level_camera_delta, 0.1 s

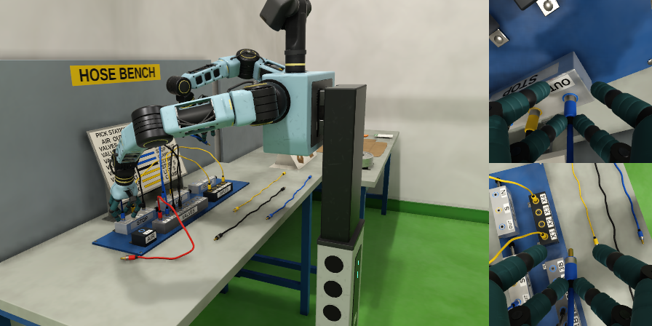R -159 261 1438, 32 87 38, 76 0 -65, 40, tips 19 -29 131, 19 28 131, -19 10 132, -19 -9 132. L -427 492 1237, -18 95 27, -82 0 -57, 36, tips 19 26 131, 19 -26 131, -19 -10 132, -19 10 132. Base. Camera 574, -1 25 97, 100 2 0

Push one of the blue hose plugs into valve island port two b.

R500500500500500500499i500500500m500483492r500517492 L500500500500500500490t500495500i500506500m500503499r500497499 B500500500
